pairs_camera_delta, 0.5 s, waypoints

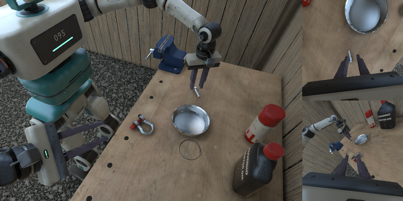R -144 89 505, 62 -19 76, 27 96 2, 34. L 208 -68 819, 1 65 76, -99 12 -8, 32. Camera 641, -1 -65 -76

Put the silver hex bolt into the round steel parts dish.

R: position x=+0 y=+1 z=+0 | L: position x=+11 y=+7 z=+23 rotation rx=+0.0 ry=-1.2 rz=-1.6
